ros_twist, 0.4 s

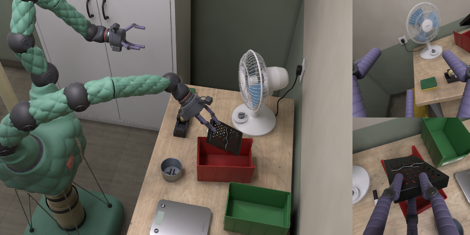R 788 75 263, 74 -20 -64, 6 -93 36, 32. L 411 428 350, 100 2 -7, 3 -100 9, 102. Camera 886 -925 1468, -16 64 -75, 98 22 -2

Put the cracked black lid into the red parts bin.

right_twist: {linear: {x: 0.038, y: 0.003, z: -0.086}, angular: {x: -0.29, y: -0.01, z: 0.27}}
right_gripper: {position: 0.023}
left_twist: {linear: {x: 0.000, y: 0.000, z: 0.000}, angular: {x: 0.00, y: 0.00, z: 0.00}}
left_gripper: {position: 0.102}
